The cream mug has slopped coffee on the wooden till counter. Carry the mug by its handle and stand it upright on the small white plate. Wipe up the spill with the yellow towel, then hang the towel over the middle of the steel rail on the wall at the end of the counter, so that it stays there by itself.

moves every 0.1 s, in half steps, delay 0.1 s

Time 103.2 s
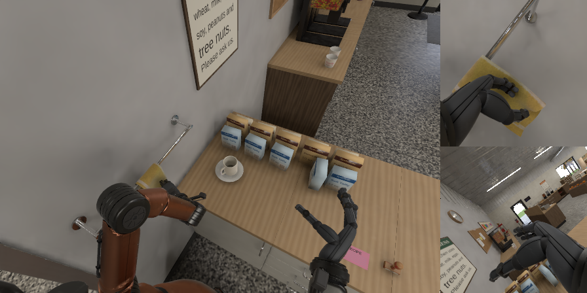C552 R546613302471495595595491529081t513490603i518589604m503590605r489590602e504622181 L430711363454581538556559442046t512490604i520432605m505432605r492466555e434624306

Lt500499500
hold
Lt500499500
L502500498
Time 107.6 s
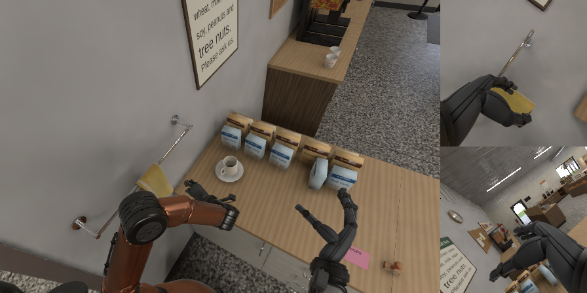C552 R546613302471495595595491529081t513490603i518589604m503590605r489590602e504622181 L459702356454581538556559442054t512494604i520428605m505427605r492467556e446626301

hold
hold
hold
hold
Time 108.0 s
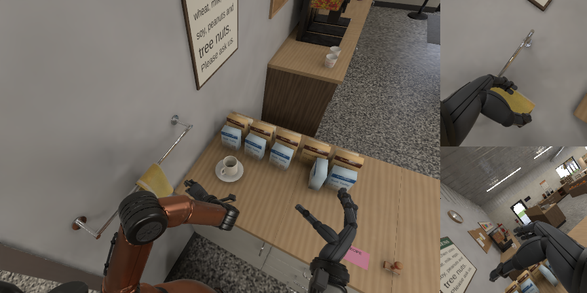C552 R546613302471495595595491529081t513490603i518589604m503590605r489590602e504622181 L459702356454581538556559442054t512494604i520428605m505427605r492467556e446626301

done
